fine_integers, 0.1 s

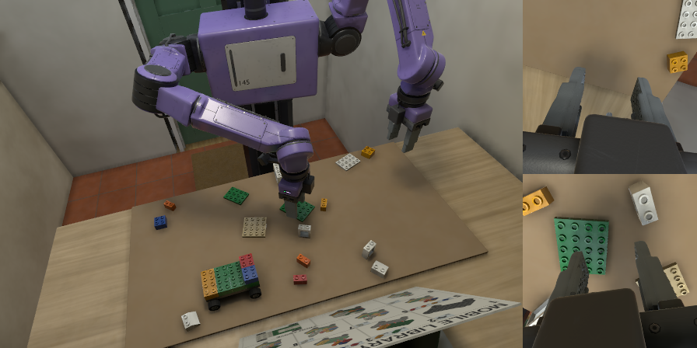R 485 37 76, 0 0 -100, 87 -49 0, 49. L 396 330 177, 0 0 -100, -95 -30 0, 48. Base. Camera 1019 -34 754, -70 -1 -71, 9 99 -10
48498,3687,7588,-27077,-15895,20,4853,39573,33002,17656,25349,-18526,-36,4848,0,0,0

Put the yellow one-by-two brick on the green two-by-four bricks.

48533,3703,7608,-27073,-15893,10,4852,39496,32968,17640,25355,-18530,-39,4848,-950,-44,968
